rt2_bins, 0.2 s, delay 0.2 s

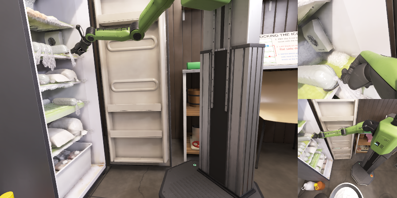R 533 -729 1013, 76 -30 -57, -38 -93 -1, 0, tips 33 59 109, 20 42 117, 5 34 77, -10 38 59. Base. Camera 597 515 882, -45 -87 -19, -88 47 -5

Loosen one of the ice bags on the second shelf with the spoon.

0 119 127 128 126 128 125 255 128 128 128 128 128 128 128 128 128 128 128 128 128 128 128
